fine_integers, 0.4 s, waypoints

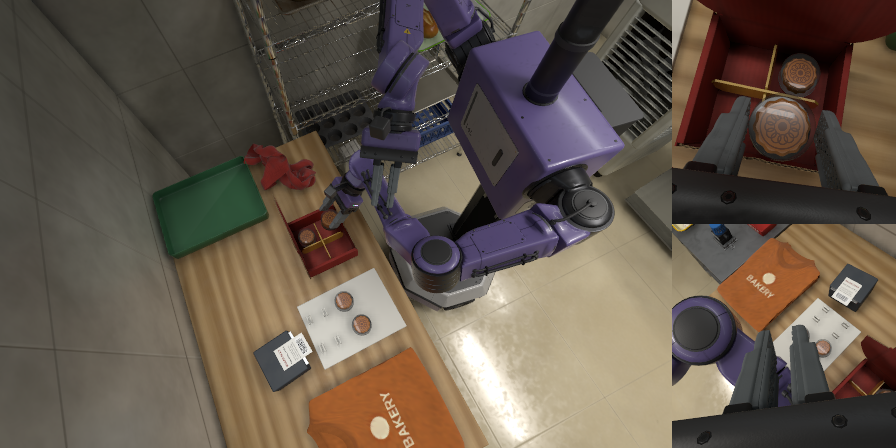R 436 137 513, 32 65 -69, 89 -45 -1, 16. L 524 -30 139, 59 15 -80, 21 -98 -4, 55. Base. Camera 555 398 1083, -4 -39 -92, -96 27 -7
43571,13664,51342,-21748,-13368,-9307,1596,52433,-2986,13874,-28724,-2807,-9611,5490,0,0,0

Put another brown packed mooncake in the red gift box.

43569,13750,51333,-21723,-13305,-9340,1597,53343,-4314,12456,-29413,-2302,-9312,5249,2,0,9
